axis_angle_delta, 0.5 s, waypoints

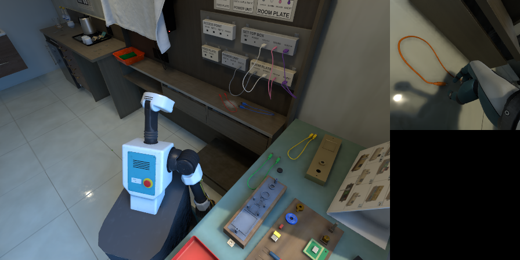R 285 -323 43, -13 -3 -99, 89 -45 -10, 13, tips 15 27 125, 15 66 126, 7 44 74, -10 40 66, -22 39 60. Base. Camera -445 -438 1643, 69 24 -68, 26 -96 -7

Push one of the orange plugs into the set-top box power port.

position: 0.2 0.6 -0.4; rotation: -0.17 -0.05 0.98 2.0; gripper: 1.0; thumb: 0.0 0.2 0.0; index: 0.0 -0.2 0.0; middle: 0.0 0.0 0.0; ring: 0.0 0.0 0.0; little: 0.0 0.0 0.0
